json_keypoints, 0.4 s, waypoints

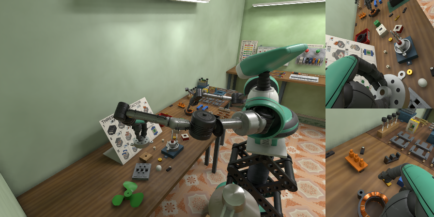R 561 -334 890, 42 3 -91, 10 -99 1, 96, tips 15 -9 124, 24 102 126, 6 104 126, -10 40 67, -21 38 59. L 556 429 1057, 0 0 -100, -8 100 0, 17, tips 15 -30 124, 23 -62 125, 7 -63 126, -10 -42 56, -22 -42 51. Base. Camera 112 1028 1578, 42 -79 -44, -89 -45 -4
{"right": {"points": [510.2, -338.1, 998.6, 554.8, -276.6, 889.2, 566.4, -392.0, 890.5], "thumb": [15.1, -9.3, 123.9], "index": [23.9, 102.1, 125.6], "middle": [6.1, 103.5, 125.5], "ring": [-9.8, 40.2, 66.5], "little": [-21.1, 38.5, 59.2]}, "left": {"points": [556.0, 429.3, 1176.6, 554.8, 447.7, 1056.6, 557.7, 410.9, 1056.6], "thumb": [15.2, -30.2, 124.2], "index": [23.3, -61.6, 125.2], "middle": [6.5, -62.7, 125.6], "ring": [-10.4, -42.1, 55.9], "little": [-22.1, -42.0, 50.9]}, "base": [0.0, 0.0, 0.000]}

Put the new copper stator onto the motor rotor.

{"right": {"points": [507.5, -348.8, 938.7, 546.3, -283.3, 829.3, 568.5, -397.1, 830.5], "thumb": [15.2, -9.2, 124.5], "index": [23.9, 103.2, 125.5], "middle": [6.0, 103.8, 125.5], "ring": [-9.8, 40.2, 66.7], "little": [-20.5, 38.6, 58.7]}, "left": {"points": [555.6, 428.3, 1177.5, 555.0, 439.4, 1057.5, 556.7, 417.5, 1057.5], "thumb": [17.4, -50.9, 117.0], "index": [21.7, -52.1, 122.2], "middle": [5.9, -50.8, 120.6], "ring": [-10.6, -42.3, 55.7], "little": [-21.6, -42.0, 50.8]}, "base": [0.0, -0.1, 0.000]}
